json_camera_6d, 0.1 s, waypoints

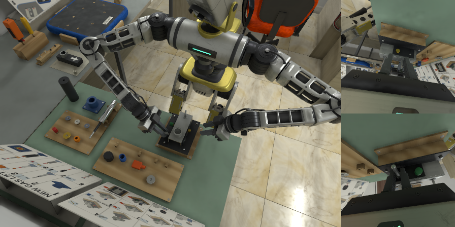R -27 85 952, 63 62 47, 38 -77 52, 15. L 143 65 900, -63 20 75, -38 76 -52, 30. Base. Camera 1665, 1 -56 -83
{"right": {"position": [-0.027, 0.085, 0.952], "rotation": [-0.680, 0.149, 0.718, 0.379, -0.767, 0.518], "gripper": 0.015}, "left": {"position": [0.143, 0.065, 0.900], "rotation": [0.674, 0.615, 0.410, -0.379, 0.764, -0.522], "gripper": 0.030}, "base": [0.000, 0.000, 0.000]}

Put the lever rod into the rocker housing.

{"right": {"position": [-0.019, 0.087, 0.951], "rotation": [-0.673, 0.150, 0.724, 0.386, -0.764, 0.517], "gripper": 0.000}, "left": {"position": [0.143, 0.065, 0.900], "rotation": [0.671, 0.618, 0.410, -0.382, 0.762, -0.522], "gripper": 0.030}, "base": [0.001, 0.000, 0.001]}
